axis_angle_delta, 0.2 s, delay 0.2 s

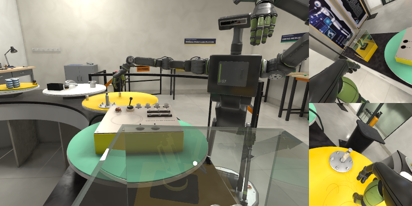R 177 -795 208, -1 0 -100, 83 -56 -1, 32, tips 15 23 124, 24 70 125, 7 70 125, -10 40 66, -21 39 60. L 476 95 503, 0 0 -100, -100 0 0, 96, tips 15 12 123, 21 -106 124, 4 -106 125, -13 -107 122, -28 -104 102. Base. Camera 1272 104 464, -85 -46 -27, -47 88 0

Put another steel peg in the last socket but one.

right position: -7.8 -6.4 -1.5; rotation: -0.01 0.00 -1.00 16.7; thumb: 0.0 0.0 0.0; index: 0.0 0.1 0.0; ring: 0.0 0.0 0.0; little: 0.0 0.0 0.0
left position: 0.0 0.0 0.0
base: 0.0 0.0 0.0
